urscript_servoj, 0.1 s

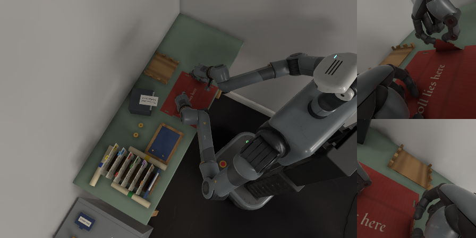R joints 30 20 -64 87 1 -64 67, 545 25 835, 1 0 -100, 99 13 1, 3, tips 16 33 107, 25 63 108, 6 44 72, -13 40 64. L joints -3 35 -35 103 16 -38 26, 495 161 801, 6 -15 -99, -95 30 -10, 16, tips 18 -24 106, 26 -69 109, 6 -43 75, -13 -40 67. Torso joints 756. Base. Camera 100 537 2267, 23 -19 -95, -66 -75 -1
servoj([0.5170, 0.3464, -1.1139, 1.5164, 0.0150, -1.1175, 1.1685]) # right
rq_move(247) # right
set_thumb([0.016, 0.033, 0.107]) # right
set_index([0.025, 0.063, 0.108]) # right
set_middle([0.006, 0.044, 0.072]) # right
set_ring([-0.013, 0.040, 0.064]) # right
servoj([-0.0526, 0.6037, -0.6086, 1.8055, 0.2772, -0.6640, 0.4510]) # left
rq_move(213) # left
set_thumb([0.018, -0.024, 0.106]) # left
set_index([0.026, -0.069, 0.109]) # left
set_middle([0.006, -0.043, 0.075]) # left
set_ring([-0.013, -0.040, 0.067]) # left
set_torso([0.756])
set_base([0.000, 0.000, 0.0000])

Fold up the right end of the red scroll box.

servoj([0.5158, 0.3079, -1.1327, 1.4723, -0.0052, -1.1176, 1.1856]) # right
rq_move(255) # right
set_thumb([0.018, 0.037, 0.106]) # right
set_index([0.025, 0.059, 0.108]) # right
set_middle([0.006, 0.044, 0.071]) # right
set_ring([-0.013, 0.040, 0.063]) # right
servoj([-0.0537, 0.6005, -0.6093, 1.7952, 0.2763, -0.6538, 0.4487]) # left
rq_move(211) # left
set_thumb([0.017, -0.023, 0.107]) # left
